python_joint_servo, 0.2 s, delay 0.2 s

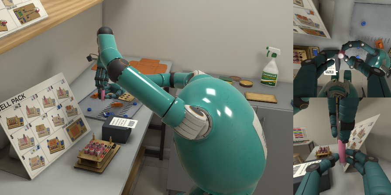R joints 53 69 -25 118 141 -23 24, 507 -71 146, 30 95 1, 95 -30 1, 13, tips 0 -15 145, 12 16 146, -12 16 147. L joints 143 26 -81 60 -67 104 -28, 509 -65 206, 0 8 -100, -8 -99 -8, 37, tips 0 28 146, 12 -26 147, -12 -27 147. Torso joints 382. Base. Camera 28 1426 858, 17 -90 -41, -98 -21 6
right.servo_j([0.931, 1.206, -0.442, 2.066, 2.462, -0.404, 0.417])
right.gripper.move(0.013)
right.move_thumb(0.000, -0.015, 0.145)
right.move_index(0.012, 0.016, 0.146)
right.move_middle(-0.012, 0.016, 0.147)
left.servo_j([2.495, 0.449, -1.411, 1.043, -1.171, 1.817, -0.492])
left.gripper.move(0.037)
left.move_thumb(0.000, 0.028, 0.146)
left.move_index(0.012, -0.026, 0.147)
left.move_middle(-0.012, -0.027, 0.147)
torso.move(0.382)
base.move(0.000, 0.000, 0.000)

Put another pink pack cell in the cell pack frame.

right.servo_j([0.932, 1.207, -0.442, 2.066, 2.462, -0.404, 0.417])
right.gripper.move(0.000)
right.move_thumb(0.000, -0.004, 0.141)
right.move_index(0.012, 0.008, 0.144)
right.move_middle(-0.012, 0.006, 0.144)
left.servo_j([2.479, 0.458, -1.414, 1.072, -1.178, 1.799, -0.481])
left.gripper.move(0.025)
left.move_thumb(0.000, 0.023, 0.146)
left.move_index(0.012, -0.020, 0.147)
left.move_middle(-0.012, -0.021, 0.147)
